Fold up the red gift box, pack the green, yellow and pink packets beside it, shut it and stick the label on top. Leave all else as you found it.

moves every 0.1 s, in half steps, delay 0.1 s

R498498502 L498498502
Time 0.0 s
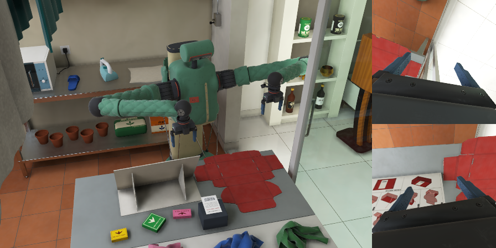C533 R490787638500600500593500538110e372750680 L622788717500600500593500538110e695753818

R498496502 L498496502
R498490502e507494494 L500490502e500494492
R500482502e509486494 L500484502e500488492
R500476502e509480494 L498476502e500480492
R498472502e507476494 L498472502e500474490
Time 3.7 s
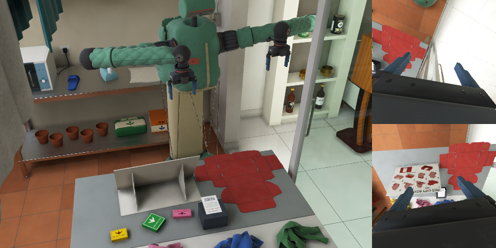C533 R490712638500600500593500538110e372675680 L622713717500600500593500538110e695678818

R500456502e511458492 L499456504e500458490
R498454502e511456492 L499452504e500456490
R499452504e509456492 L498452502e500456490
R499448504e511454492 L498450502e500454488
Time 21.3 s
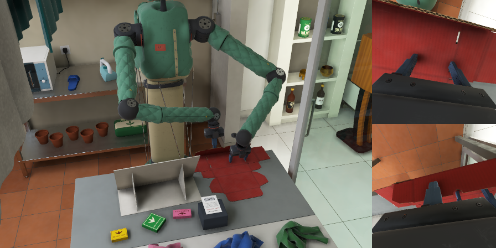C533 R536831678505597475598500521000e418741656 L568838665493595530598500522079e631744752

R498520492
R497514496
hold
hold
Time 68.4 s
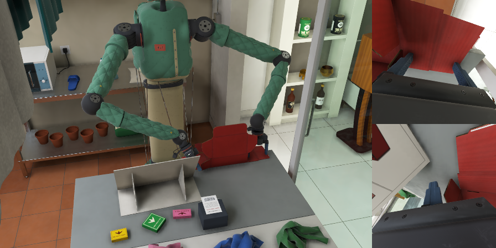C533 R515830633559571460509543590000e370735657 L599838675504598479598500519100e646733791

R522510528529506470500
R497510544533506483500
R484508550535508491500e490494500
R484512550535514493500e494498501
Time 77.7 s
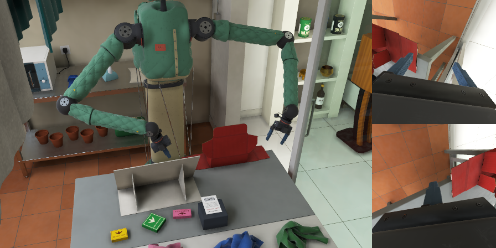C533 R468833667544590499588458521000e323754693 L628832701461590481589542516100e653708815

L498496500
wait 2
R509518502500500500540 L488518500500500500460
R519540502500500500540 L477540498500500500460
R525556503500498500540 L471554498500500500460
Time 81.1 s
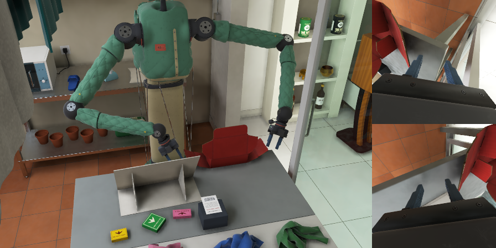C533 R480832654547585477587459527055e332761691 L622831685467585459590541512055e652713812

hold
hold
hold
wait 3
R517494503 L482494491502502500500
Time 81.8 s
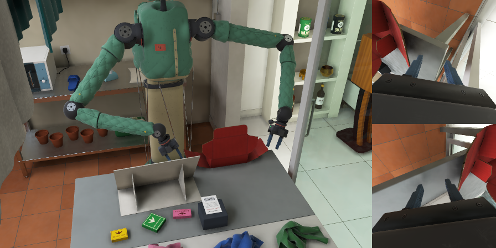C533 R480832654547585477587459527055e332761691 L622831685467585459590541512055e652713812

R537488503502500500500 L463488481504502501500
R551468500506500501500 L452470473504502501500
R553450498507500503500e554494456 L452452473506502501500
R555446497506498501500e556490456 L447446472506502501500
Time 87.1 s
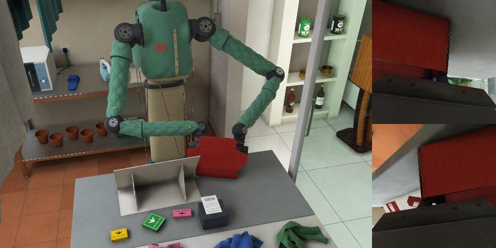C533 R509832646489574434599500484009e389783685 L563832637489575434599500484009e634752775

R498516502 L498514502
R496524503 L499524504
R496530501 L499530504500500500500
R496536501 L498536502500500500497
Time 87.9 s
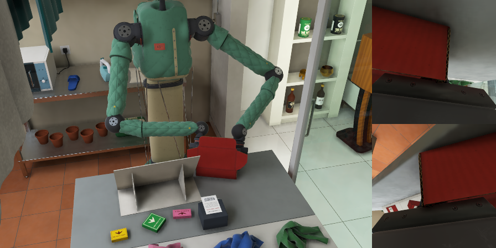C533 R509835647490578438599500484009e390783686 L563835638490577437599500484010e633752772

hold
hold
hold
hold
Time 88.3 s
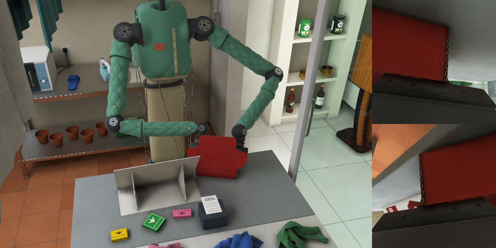C533 R509835647490578439599500484010e390784686 L563835638490578438599500484009e633752772

hold
hold
hold
hold
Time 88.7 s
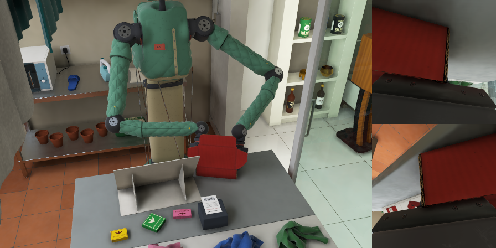C533 R509835647490578439599500484009e390784686 L563835638490578438599500484009e633752772

hold
hold
hold
hold
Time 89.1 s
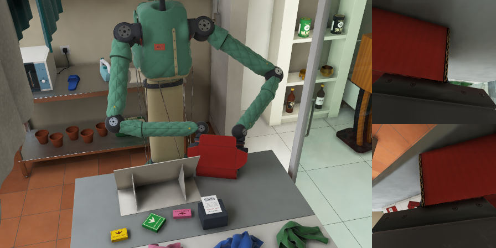C533 R509835647490579439599500484009e390784686 L563835638490578438599500484009e633752772

hold
L499528496486500503521
L498512492
L497498486
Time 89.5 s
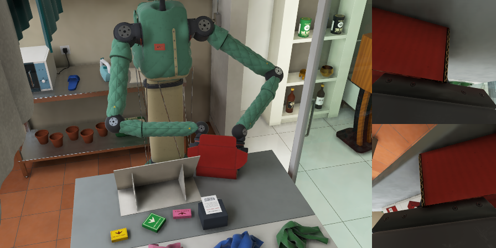C533 R509835647490579439599500484009e390784686 L563835638490578438599500484028e633752772

L497492484
L498488488492500502500
L498462498508500498500e509474484
R495530495 L498428509522500496500e520446467
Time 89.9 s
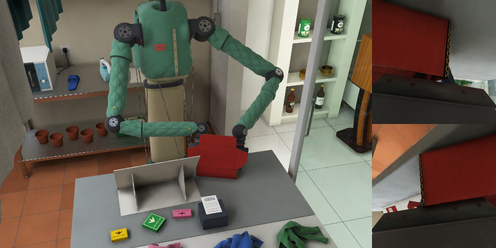C533 R509835647490579439599500484009e389784686 L563831636490578438599500484030e634751771

L496402513527500494500e521436463
L490400512522500498500
L480422500490500502500
L470458492458500506500
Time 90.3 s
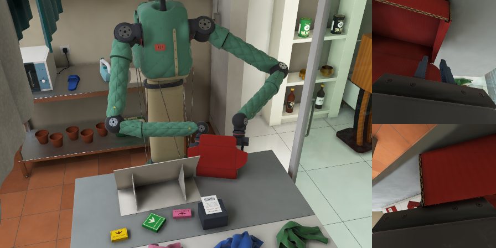C533 R509835647490579439599500485009e389783686 L562813637492584446599500485030e638741768

L465478487443500509500
L464478485443500509500
L464478483455502507500
L469478478474500503500
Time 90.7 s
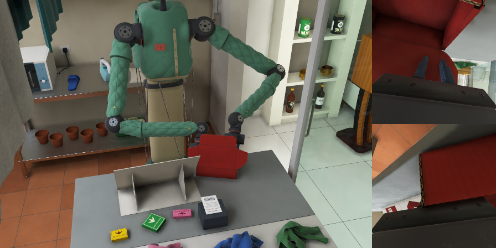C533 R509835647491579439599500485009e389783686 L555808634487558419599500484030e635752778

L478484472506500499500e481518467
L490488469535498493500e483500436
L494490469551500492500e482486412
L492494469560500492500e476478393
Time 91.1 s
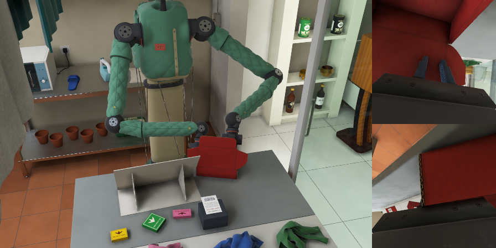C533 R509835647491579439599500485009e389783686 L552806628489572431599500485030e631753767

L492498469562500492500e470470380
L491498467563502489500e456474374
L494498483535502493500e471488426
L498496509492500502500e505504513
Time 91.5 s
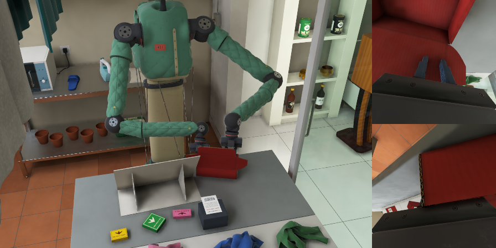C533 R509835647491579439599500485009e389783686 L551805621494592462599500484030e625748747

L516498538470506504500e535502571
L533492553470514502500
L556490564489528496500
L576492572514540489500
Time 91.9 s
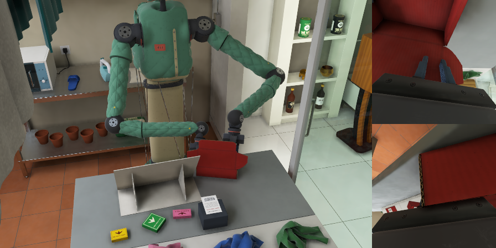C533 R509835647491579439599500485009e389784686 L557805631488585448597498474030e634745763

L587490568527550484500
L584492554528556488500
L578488535523558493500
L571488520520558498500
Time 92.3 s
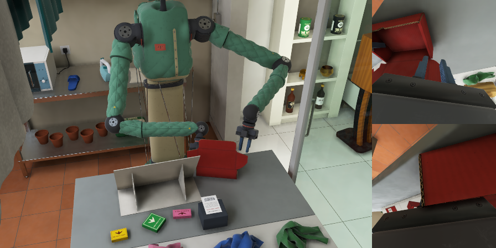C533 R509835647491579439599500485009e389784686 L576803643480593470579497439030e643731770

L563488510518556500500
L558488507516554501500
L540492506510538500500
hold
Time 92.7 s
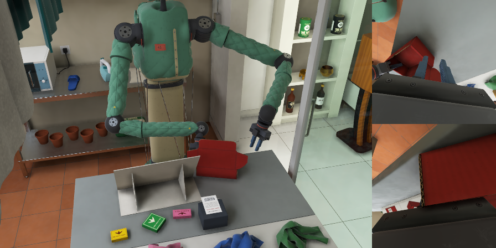C533 R509835647491579439599500485009e389784686 L588801645472595489552506415030e644727768

L502496502502504500500
L498496500
R495530495484500503540
R495520495484500503540
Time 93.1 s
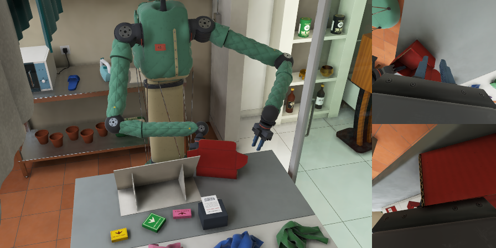C533 R509835647491579439599500485009e389784686 L588801645472596491550506414030e644727768

R495502495484502503540e509496496
R495494495484502501540
R497492495486502501534
R496472501500502500500
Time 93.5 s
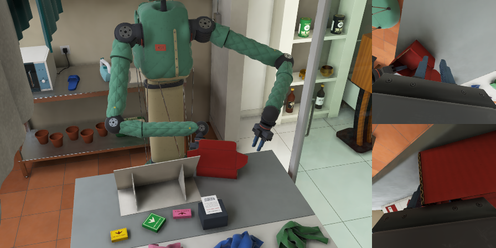C533 R509834647490576436599500484049e389783686 L589801644472596491550507414030e644727768

R498438509520500498500e503484485
R497404517533500493500e502478479
R497386525541500492500e506480478
R493384536540500494500e509486484
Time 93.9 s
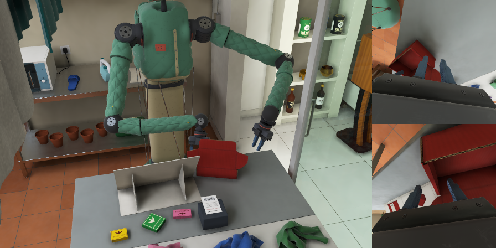C533 R509817649493588454599500484064e387779682 L588801645472596491550506414030e644727768

R489394549534500495500e511492492
R488426543522500498500e509496496
R493466524
R497492507
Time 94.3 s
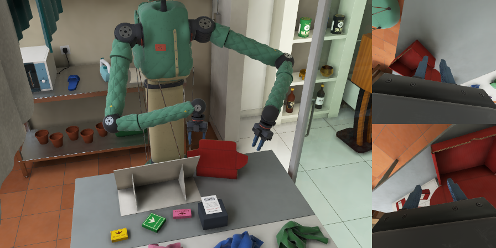C533 R507801657495595469599500484064e387778681 L588801645472596491551506414030e644727768

hold
hold
hold
hold
Re500474478
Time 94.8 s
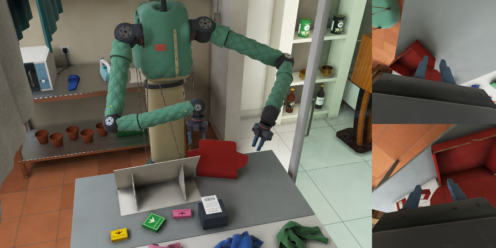C533 R507801657495595469599500484064e388778681 L588801645472596491550506414030e644727768

R498498502e495450456
Re494438448
Re496436450
Re498436451
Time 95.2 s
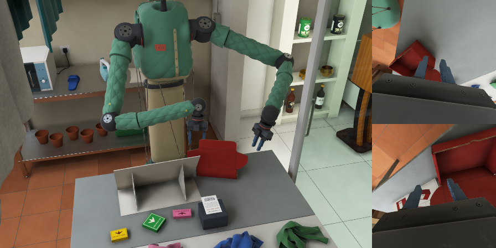C533 R507801657495595469599500484064e385767672 L588801645472596491551506414030e644727768

Re501434453
Re503432454
Re506430458
Re507434462
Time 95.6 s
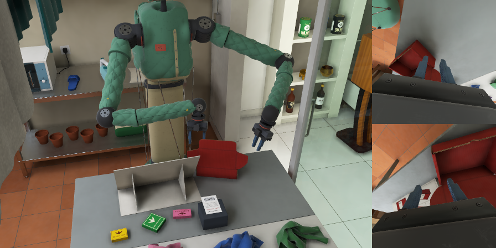C533 R507801657495595469599500484064e385752662 L588801645472596491551506414030e644727768

Re513432463
Re513430463
Re515426464
Re518430470
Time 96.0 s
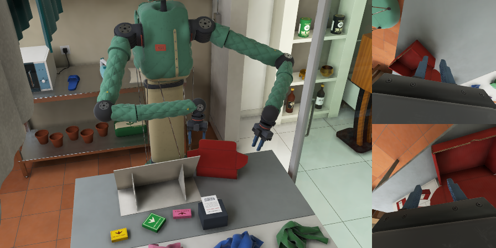C533 R507801657495595469599500484064e386737655 L588801645472596491551506414030e644727768

Re521428471
Re523426473
R498498502502500500500e525424474
Re528428478
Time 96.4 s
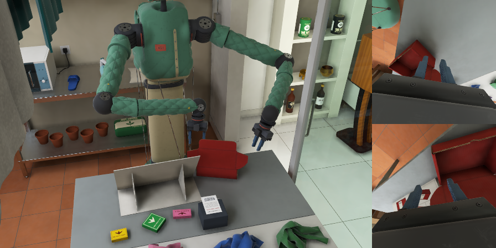C533 R508801657495595469599500484064e390721649 L588801645472596491551506414030e644727768

Re533428481
Re533426483
Re538426486
R496496503e536428489
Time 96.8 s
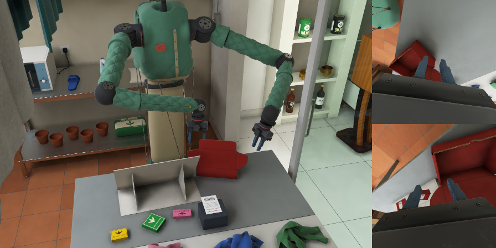C533 R508802657495595469599500484064e396704645 L588801645472596491551506414030e644727769

Re543424491
Re546428495
Re534448497
R496498501
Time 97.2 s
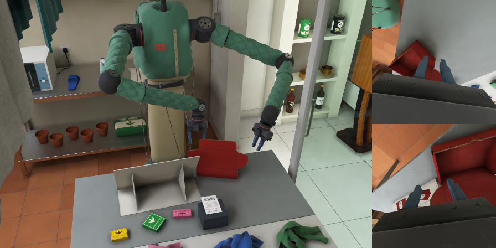C533 R508801657495595469599500484064e403689644 L588801645472596491550506414030e644726768

hold
hold
hold
hold
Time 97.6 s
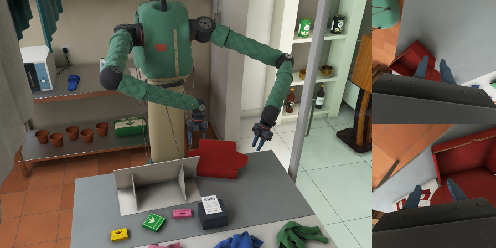C533 R507801657495595470599500484064e403688644 L588801645472596491550506414030e644726768

hold
hold
R499498504 B500499501
B501498501
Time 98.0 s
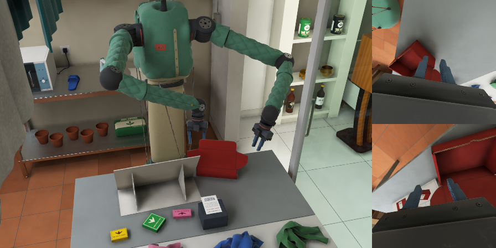C533 R508801657495595470599500484064e403688644 L589801645472596491551506414030e644726769

B502497502
R498498502500502500500 L498498500500502498500 B502496502
R499498504 B501495503
R499496506 L498496502500502500500 B502495503
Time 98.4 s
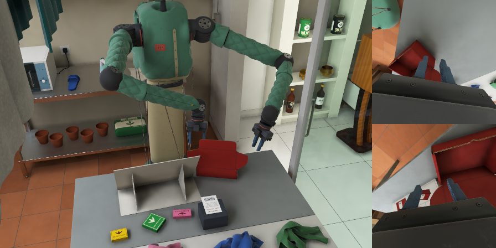C533 R507802656495595470599500484064e403689642 L588802644473596491550506414030e643726769

R500496508 B503495504
R502496508500502500500 L500496502 B503494504
R502498508 L500498502500502500500 B503493505
R500498508500502498500 B503492505
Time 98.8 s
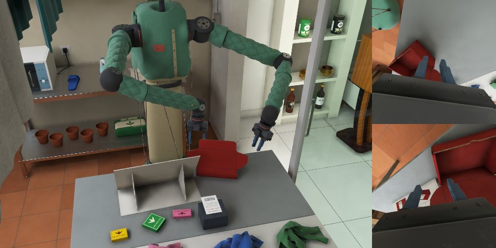C533 R508801657495595470599500484064e404689640 L588801645472596491551506414030e641726769

R498498509500504498500 L500496500500502500500 B503492506
R498498509e515504501 L498496500500502500500 B504491506
R502498508500502500500 L500496502500504500500 B504490506
R504498509500502500500 B504490507
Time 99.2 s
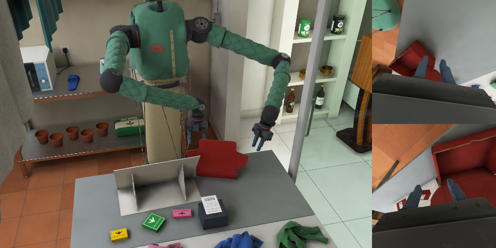C533 R507801657495595470599500484064e405689637 L588801645472596491550507414030e638727770

R500498510500504500500 L500496502500502498500 B505490508
R500496512 L500496502498504498500 B505489508
R502496510500502500500 L500496502500504500500 B505488508
R502498510500504500500 B505488508
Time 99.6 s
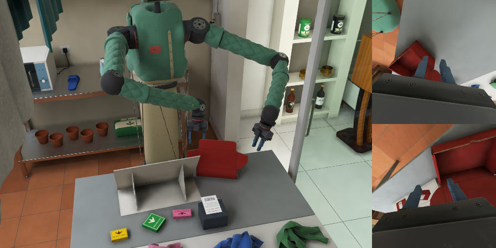C533 R508801657495595470599500484064e406690633 L589801645472596491550506414030e635726771

R502498512 L500494500500504500500 B506487508
R502498512500504500500 B506486509
R502496512500504500500 L500496500500504500500 B506486510
R502496512500504500500 L500498502500504500500 B506486510
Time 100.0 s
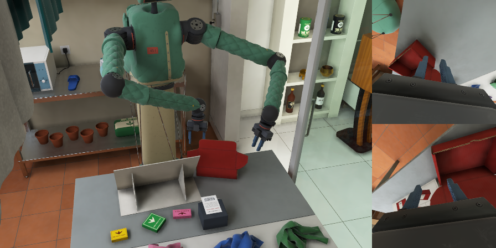C533 R508801657495595470599500484064e408691628 L588801645472596491550506414030e631726772

R503496514500504500500 L502496502500504500500 B506486510
R503498514500504500500 L502496502500504500500 B507485510
R503498514500504500500 L502496502500504498500 B507485510
R502498512500504500500 L500496500500504498500 B507485510
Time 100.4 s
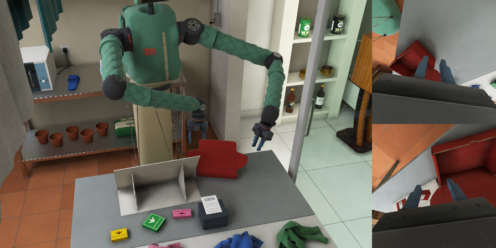C533 R508801657495595470599500484064e409692623 L589801644472596491550506414030e626726773

R503496514498504498500 L500496502500504500500 B507484511
R503496514498504498500 L500496502500504500500 B507484511
R503498516500504500500 L503496504500504500500 B507484511
R503498514500504500500e522506506 L502496502500504500500 B507484511
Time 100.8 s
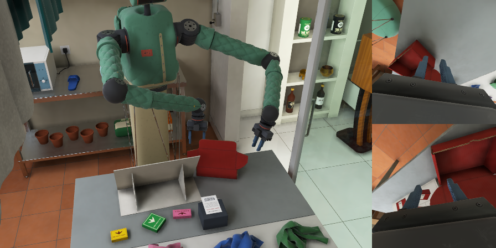C533 R508801657495595469599500484064e412693618 L589801645472596491550506414030e621726774

R503498514500506500500 L502496502500504500500e496504482 B507484511
R505496513 L500498502500506500500e496502482 B507483512
R505496513500504500500 L500496500 B507483512
R501498514500504500500 L498498500500504500500 B507483511
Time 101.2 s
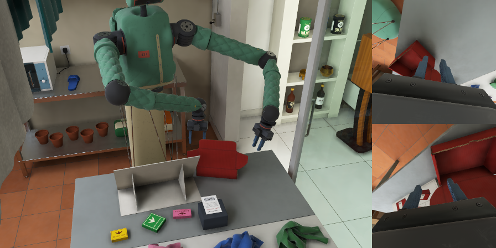C533 R508801657495595469599500484064e415693613 L589801645472596491551506414030e616726775

R501498514500506500500 L500496502500504500500 B507484511
R503498514 L500496502500506498500 B507484511
R505498515500504500500 L502496502 B508484511
R503498514500504500500 L502498502500504500500 B508483511
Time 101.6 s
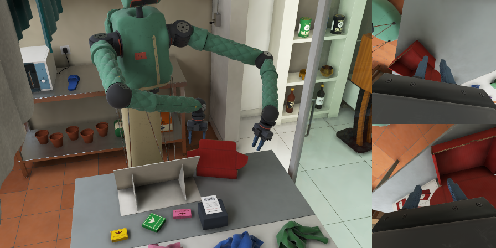C533 R508801657495595469599500484064e418694608 L588801645473596491550506414030e611726775

R502498512500506500500 L502498500500504500500 B507484512
R502496512 L500496500500504500500 B507484512
R503496514500504498500 L500494502500504500500 B507484511
R503496514500504498500 L500496502500504500500 B507484510
